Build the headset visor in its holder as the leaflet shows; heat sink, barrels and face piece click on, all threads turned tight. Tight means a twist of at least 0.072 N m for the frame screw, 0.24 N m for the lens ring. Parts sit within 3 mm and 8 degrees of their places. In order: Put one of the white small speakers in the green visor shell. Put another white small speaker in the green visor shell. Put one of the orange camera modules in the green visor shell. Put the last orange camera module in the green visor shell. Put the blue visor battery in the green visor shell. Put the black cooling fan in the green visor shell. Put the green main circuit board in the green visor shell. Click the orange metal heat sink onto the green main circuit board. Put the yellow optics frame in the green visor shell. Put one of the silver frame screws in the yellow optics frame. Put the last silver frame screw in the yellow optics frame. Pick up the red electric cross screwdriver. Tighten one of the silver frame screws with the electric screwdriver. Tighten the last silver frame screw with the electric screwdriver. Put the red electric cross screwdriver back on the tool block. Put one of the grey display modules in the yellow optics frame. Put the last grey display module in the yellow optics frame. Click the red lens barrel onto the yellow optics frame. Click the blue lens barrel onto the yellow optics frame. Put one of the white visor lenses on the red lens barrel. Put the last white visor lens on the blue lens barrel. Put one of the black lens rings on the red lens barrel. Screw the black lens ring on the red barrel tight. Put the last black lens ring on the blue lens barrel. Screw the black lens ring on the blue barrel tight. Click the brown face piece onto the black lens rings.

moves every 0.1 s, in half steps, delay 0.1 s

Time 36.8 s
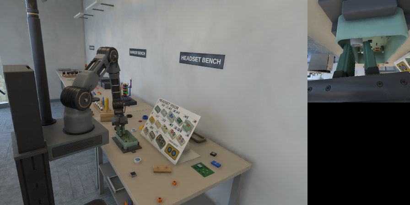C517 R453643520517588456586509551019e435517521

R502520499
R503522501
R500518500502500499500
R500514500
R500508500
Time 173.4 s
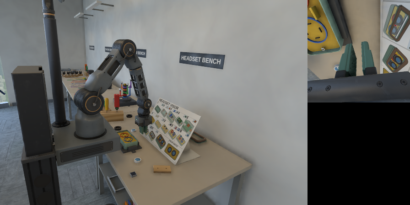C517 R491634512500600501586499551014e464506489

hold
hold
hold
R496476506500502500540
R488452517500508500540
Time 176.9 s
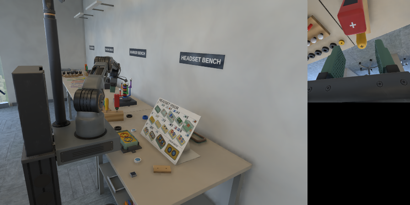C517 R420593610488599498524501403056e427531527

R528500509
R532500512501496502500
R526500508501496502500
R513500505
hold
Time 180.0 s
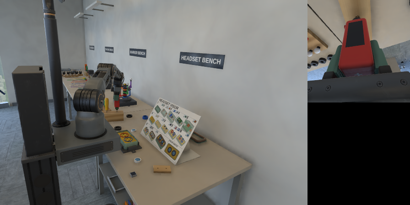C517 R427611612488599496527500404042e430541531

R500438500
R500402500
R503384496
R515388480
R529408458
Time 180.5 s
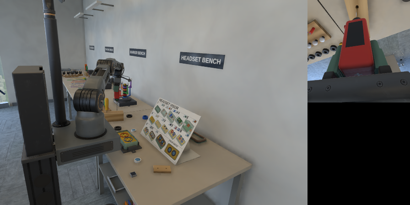C517 R428587610488599497527500404042e430532527

R547434431
R560460412
R567470402
R568470400
R566474396
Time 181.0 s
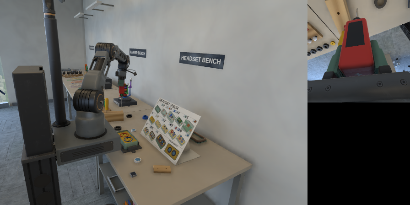C517 R444574587488599497527501404042e435507507

R563478395
R560486392
R556494390
R549502388
R541510386
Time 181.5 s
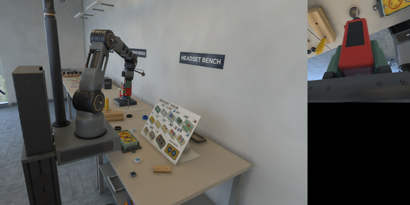C517 R460572558488599497527501404042e437494484

R534520385499500498500
R528528385
R523536385500500500500
R519540385
R515542387
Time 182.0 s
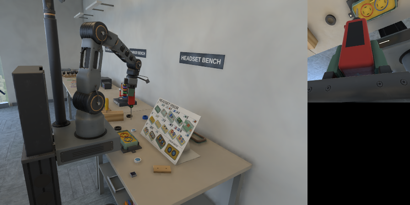C517 R467580526488599498527501404042e431490465

R514544389
R514544389
R513542397
R509544430
R505542464
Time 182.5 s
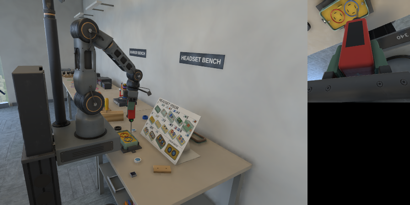C517 R471592499488599498527501404042e426489457

R503526488
hold
R500498500
hold
hold
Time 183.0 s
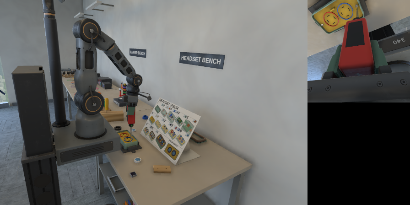C517 R471596497489599497527501404042e428489459

hold
R501508502
R501516502
R500514500
R500510500
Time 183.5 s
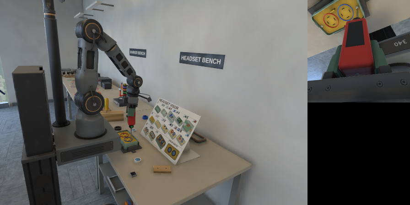C517 R471599497489599497527501404042e430489460

R500508500
R500508500
R500504500
hold
hold
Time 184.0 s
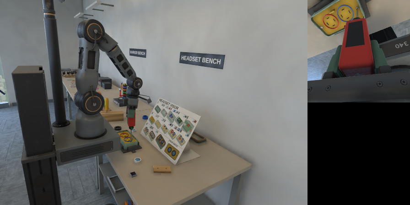C517 R471600497489599497527501404042e431489461

R500506500
hold
R500510500
hold
hold
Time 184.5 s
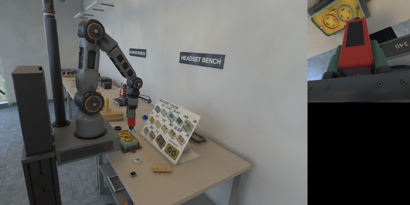C517 R471600498489599497527500404042e431489462

R499510498
hold
R500510500
R500510500
hold
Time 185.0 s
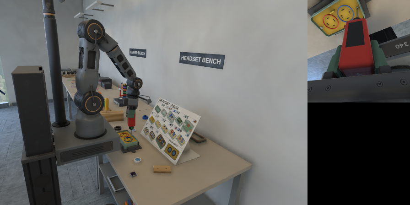C517 R471600498489599497527500404042e432489462

hold
hold
R499510498
hold
hold
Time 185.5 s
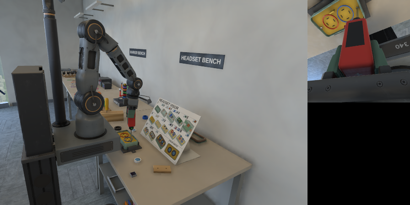C517 R471601497489599498527501404042e432489462

R500510500
hold
hold
hold
hold
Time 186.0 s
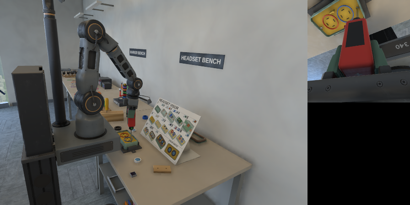C517 R471601498489599497527501404042e432489462

hold
hold
hold
hold
hold
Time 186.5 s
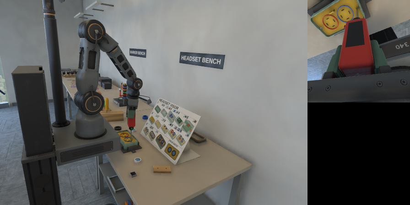C517 R471601498489599497527501404042e432489462

R500508500
hold
hold
hold
R499508498
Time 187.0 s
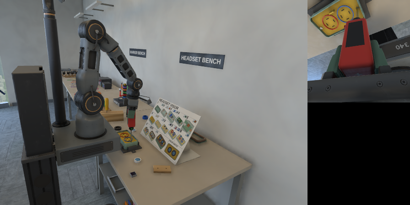C517 R471601498489599497527500404042e432489462

hold
hold
hold
hold
hold
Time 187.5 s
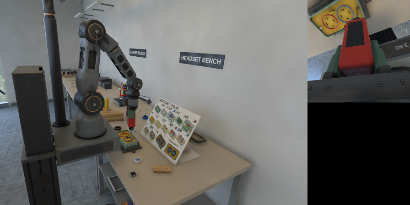C517 R471601497489599497528501404042e432489462

hold
hold
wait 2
R500510500
hold
hold
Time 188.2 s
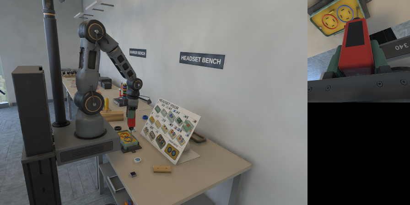C517 R471601497489599497528500404042e432489462

hold
R500506500
R499502498
R499500498502498499500
R501500497500492500500
R502500499500494500500
hold
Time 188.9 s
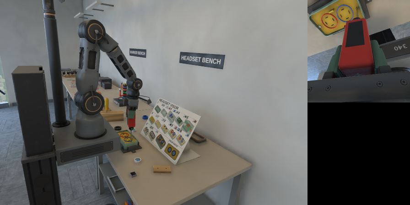C517 R471601497489599497531501405042e432489462

hold
R500496500
R500490500
R500482500
R500480500
R500486500
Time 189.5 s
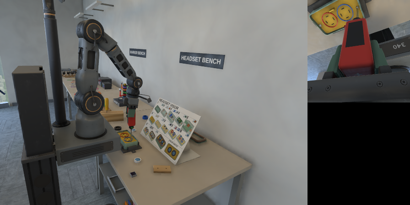C517 R471598497489599497531501405042e430489460

hold
hold
hold
R496474506
R489448519
R473436546500502500500
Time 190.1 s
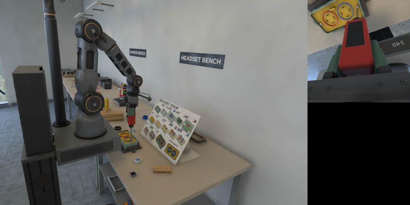C517 R471594498489599497531501405042e426489457

R457440573500504500500
R448462591500504500500
R443492595501504502500
R444524593501504502500
R451548583503504501500
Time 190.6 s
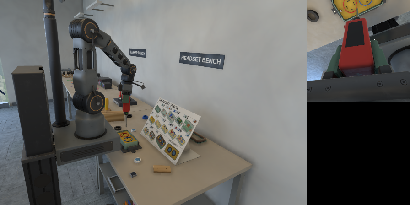C517 R457585520489599497528500404042e429489461

R468554555503504501500
R485546525
R496528506
hold
hold
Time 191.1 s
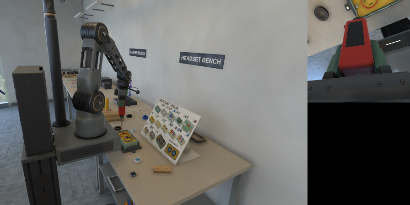C517 R451596530488599498526501404042e432491472

R500498500
hold
hold
R500506500
R500514500
R500514500
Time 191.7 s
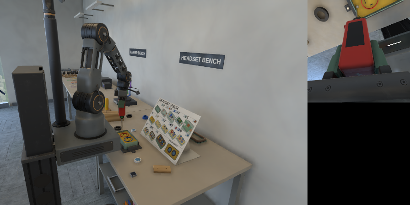C517 R451598530488599498526501404042e433491473

R502510499
R502510499
R500508500
R500504500
R500504500499500498500
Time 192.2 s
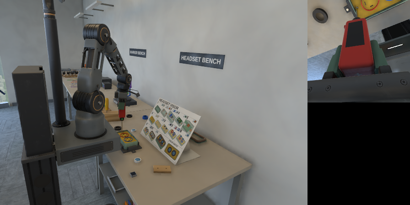C517 R451600530488599498526501404042e434491475

hold
hold
hold
R502506499
hold
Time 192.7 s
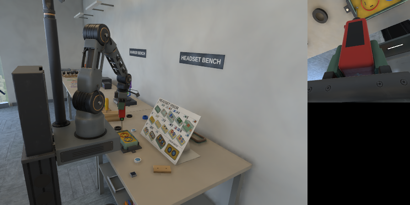C517 R451600530488599498526501404042e434491475

R502508499
R500510500
hold
R502510499
hold
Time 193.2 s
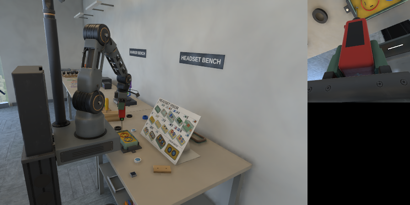C517 R451600530488599497526501404042e434491475

hold
hold
R500510500
hold
hold
